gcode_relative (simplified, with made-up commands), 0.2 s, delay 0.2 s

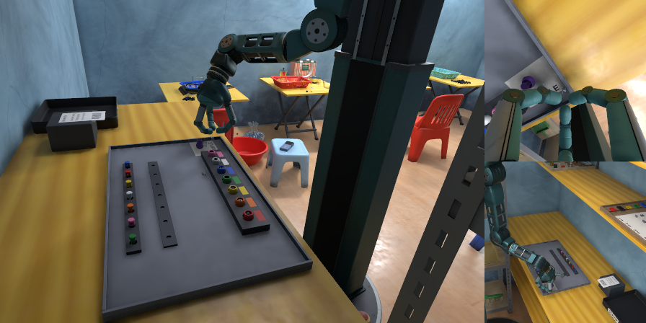R 262 -233 35, 0 0 -100, -97 -26 0, 14, tips 0 -16 137, 13 7 136, -13 8 136. Base. Camera 671 536 394, -50 -74 -46, -84 54 5

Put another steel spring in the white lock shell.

G91 G1 X1.5 Y-0.3 Z-2.1 A0.0 B0.0 C0.0 S13.9
